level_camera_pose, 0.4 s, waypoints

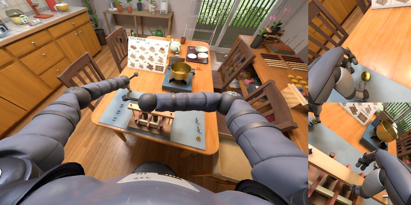R -17 502 335, -2 100 2, 24 -1 97, 45, tips 16 17 124, 24 77 125, 6 77 125, -10 42 60, -21 40 54. L -223 649 627, 14 98 11, 62 0 -79, 28, tips 16 -16 107, 16 -76 108, 6 -43 74, -10 -40 66, -22 -39 59. Base. Camera 701, 0 81 59, 100 0 0
R496626334498600502524499597045t500500500i500500500m500500500r500500500l500500500 L444662407514598511562500421028t500500500i500500500m500500500r500500500l500500500 B500500500

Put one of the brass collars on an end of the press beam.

R509615335499600501510499600045t499500500i499500500r500497505l501499505 L444670407517597517570500429026t500498499i500501499m500500501r500500501l500500499
